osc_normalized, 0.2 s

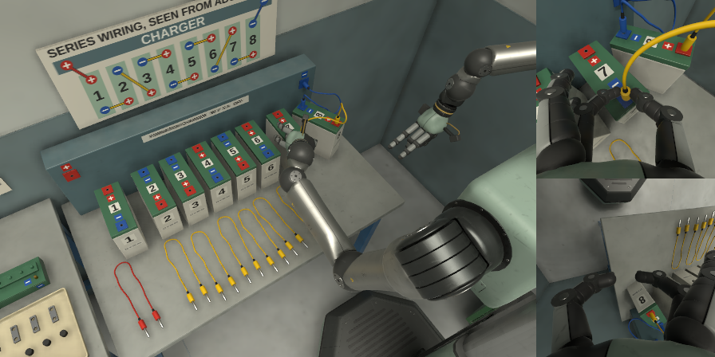R 428 -206 973, 0 31 -95, -1 95 31, 25, tips 0 -22 129, 23 103 129, 0 20 130, -23 102 129. L 673 62 934, 65 -49 -58, -66 -74 -12, 10, tips 0 14 144, 23 -78 145, 0 -13 147, -23 -77 145. Base. Camera 4 614 1918, 48 -31 -82, -51 -86 2

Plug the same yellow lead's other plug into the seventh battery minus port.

[-0.001, 0.248, -0.124, -0.036, -0.004, 0.010, 0.61, 0.000, 0.000, 0.000, 0.000, 0.000, 0.000, 0.000, 0.000, 0.000, 0.000, 0.000, 0.000, -0.026, 0.021, 0.025, 0.000, 0.000, 0.000, 0.84, 0.000, 0.022, 0.006, 0.000, 0.000, 0.000, 0.000, -0.037, 0.006, 0.000, 0.000, 0.000, 0.000, 0.000, 0.000]
